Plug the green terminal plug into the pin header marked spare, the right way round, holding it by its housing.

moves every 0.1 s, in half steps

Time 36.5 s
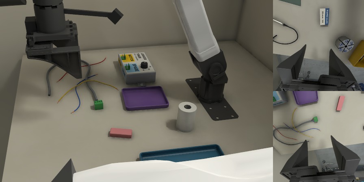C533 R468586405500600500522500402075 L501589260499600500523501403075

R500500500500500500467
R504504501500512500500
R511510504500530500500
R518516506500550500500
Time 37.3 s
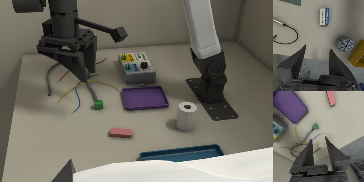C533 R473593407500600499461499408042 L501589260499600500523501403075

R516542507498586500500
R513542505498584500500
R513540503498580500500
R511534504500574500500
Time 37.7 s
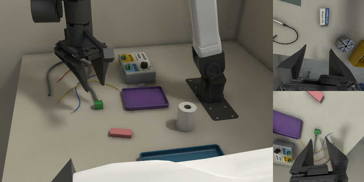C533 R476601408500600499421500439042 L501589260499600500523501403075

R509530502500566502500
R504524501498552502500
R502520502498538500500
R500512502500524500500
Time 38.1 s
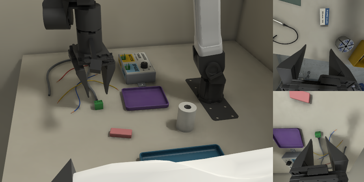C533 R477605409499600499406499467042 L501589260499600500523501403075

hold
hold
hold
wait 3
R498510502498502502500
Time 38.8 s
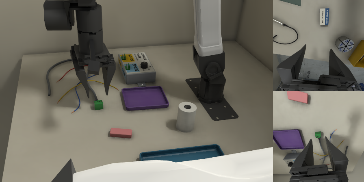C533 R477606409499600499405499469042 L501589260499600500523501403075

R499522504497502505500
R499530504497502505500
R498532500497502505500
R498528498
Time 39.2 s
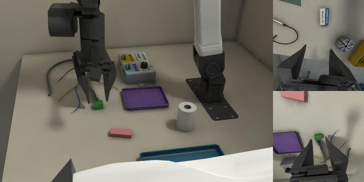C533 R477611409496600498404496471042 L501589260499600500523501403075

R500524498
R500514498
hold
hold
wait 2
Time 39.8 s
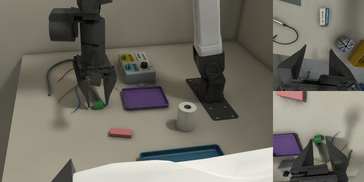C533 R477613409496600497404496471042 L501589260499600500523501403075

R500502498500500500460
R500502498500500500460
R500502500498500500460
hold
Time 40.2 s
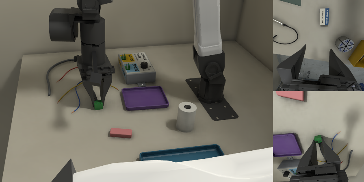C533 R477613409496600497404496471020 L501589260499600500523501403075

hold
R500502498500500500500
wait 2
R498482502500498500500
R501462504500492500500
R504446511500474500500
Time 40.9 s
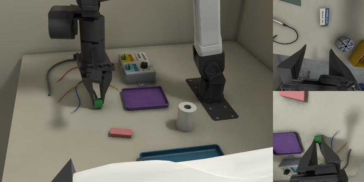C533 R477611409497600497405496469020 L501589260499600500523501403075

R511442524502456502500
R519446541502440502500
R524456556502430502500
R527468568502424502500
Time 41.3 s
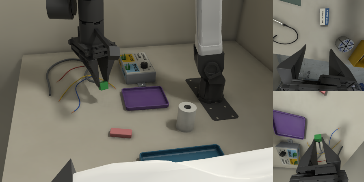C533 R480601416497600497421496438020 L501589260499600500523501403075

R530480573502420502500
R533490577502416502500
R533498575502416502500
R530500571502420502500
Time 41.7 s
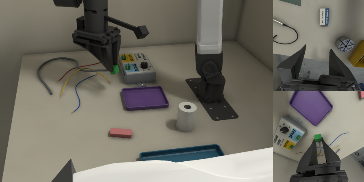C533 R486599430498600498464497407020 L501589260499600500523501403075

R529500565502426502500
R525502558502432502500
R521504551502442502500
R517506539502454502500
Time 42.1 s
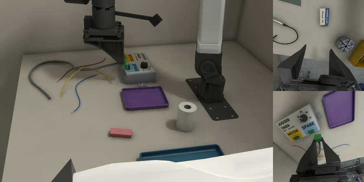C533 R491599442498600499507499400020 L501589260499600500523501403075

R512506528502468500500
R505504515502482500500
hold
R501500504
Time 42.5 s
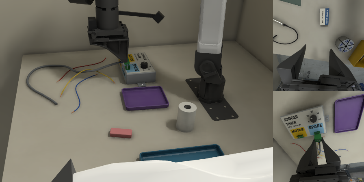C533 R492600445498600499521499402020 L501589260499600500523501403075

hold
hold
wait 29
R500500502495494524500
R499500504489490545500
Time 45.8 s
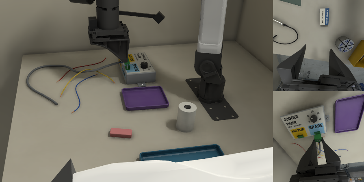C533 R493600445494600498522500402020 L501589260499600500522501403075

R499502504489490545500
R498504502494492530500
hold
hold
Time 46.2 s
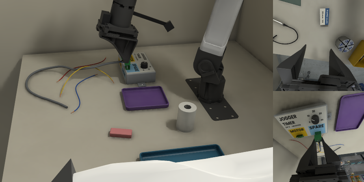C533 R493600446473596493527500404020 L501589260499600500523501403075

hold
hold
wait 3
R497500497
R495500495
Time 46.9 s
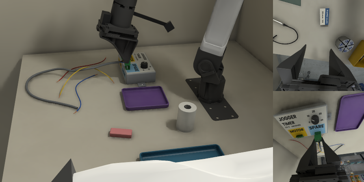C533 R493600446473596493527500404020 L501589260499600500523501403075

R495500495
R495500495
R495500497
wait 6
R497500505
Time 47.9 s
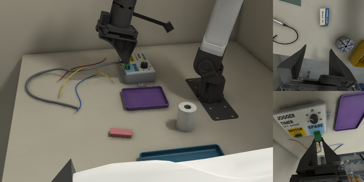C533 R492600445473596493527500404020 L501589260499600500523501403075

R497502507
R497504505
R497506503
R498508502
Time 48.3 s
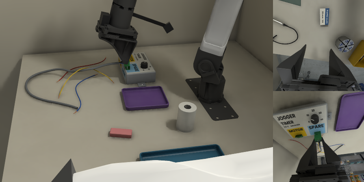C533 R492601446473596493527500404020 L501589260499600500523501403075

R498508500
hold
R498506500
hold
R498504500
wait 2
R498506500
R498510500
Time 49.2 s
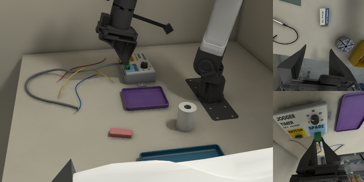C533 R492602446473596493527500404020 L501589260499600500523501403075

R498514500
R498516500
R498516500
R498516500
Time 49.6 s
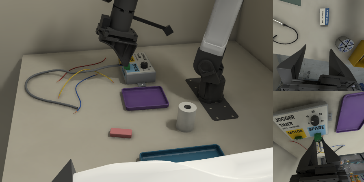C533 R492603446473596493527500404020 L501589260499600500523501403075

R498516500
R498518500
hold
hold
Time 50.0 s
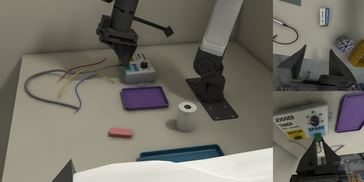C533 R493604446473596493527500404020 L501589260499600500523501403075

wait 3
R496504501
R496496501
R497494503
R498494502
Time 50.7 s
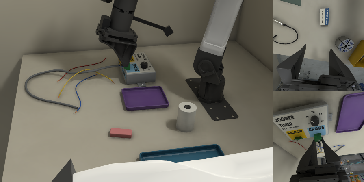C533 R492603446473596493527500404020 L501589260499600500523501403075

R498494500
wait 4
R500500500
hold
hold
hold
R500500500
hold
hold
hold
R500500500500500500535
hold
hold
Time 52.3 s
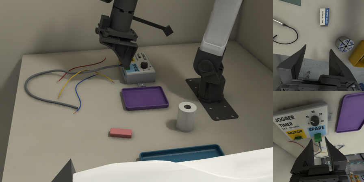C533 R492603446473596493527500404050 L501589260499600500523501403075

hold
R500494500
R498470500
R498444500
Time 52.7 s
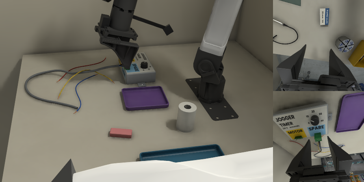C533 R492601446473596493527500404055 L501589260499600500523501403075

R498424500
R500420500
R502430500
R502448500
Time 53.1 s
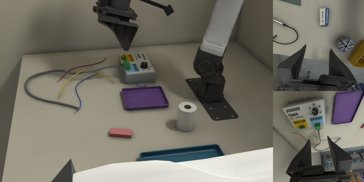C533 R492588446472596493527500404055 L501589260499600500523501403075

R502470500
R502486500
hold
hold
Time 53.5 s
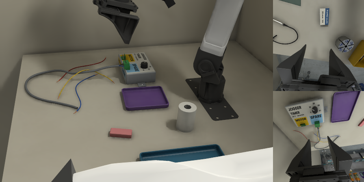C533 R492584446473596493527500404055 L501589260499600500523501403075

hold
hold
hold
hold
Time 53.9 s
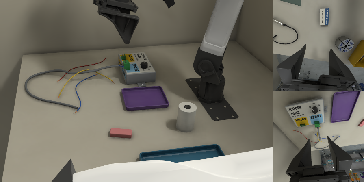C533 R492584446473596493527500404055 L501589260499600500523501403075

hold
hold
hold
hold
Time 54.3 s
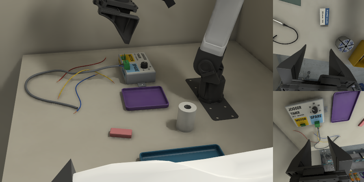C533 R492584446473596493527500404055 L501589260499600500523501403075

done
